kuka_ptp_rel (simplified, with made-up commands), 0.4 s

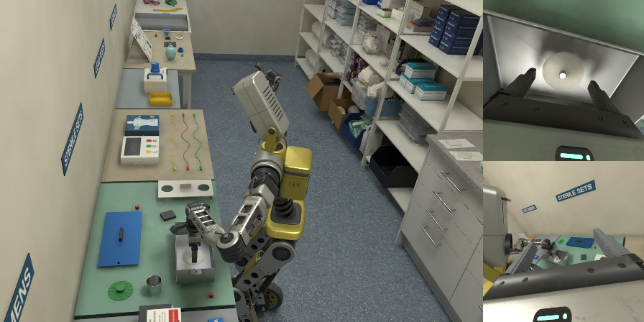R joints 35 62 54 129 -51 88 23, 223 -271 526, 58 81 -9, 79 -59 -16, 110. L joints 49 77 -71 131 -111 80 72, 300 289 43, 0 0 -100, 31 -95 0, 101. Torso joints 406. Base. Camera -12 1587 1348, 10 -84 -54, -98 -16 8

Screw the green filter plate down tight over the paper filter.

R: PTP_REL {A1 0.00, A2 0.09, A3 -0.15, A4 0.03, A5 -0.05, A6 -0.15, A7 -0.01}
L: PTP_REL {A1 6.22, A2 2.74, A3 6.55, A4 -0.61, A5 10.36, A6 7.06, A7 -2.64}
